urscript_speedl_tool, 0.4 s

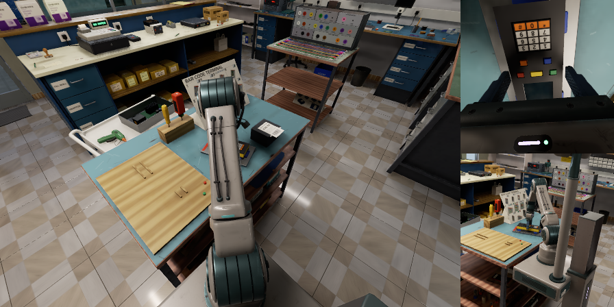R -8 650 725, 0 100 -1, -40 -1 -91, 90. Base. Camera 704, 0 70 71, 100 0 0

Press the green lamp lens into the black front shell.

speedl(in_tool([0.012, 0.119, -0.089, 0.02, -0.01, -0.34]), a=5)
rq_move(46)
set_base([0.000, 0.000, 0.000])
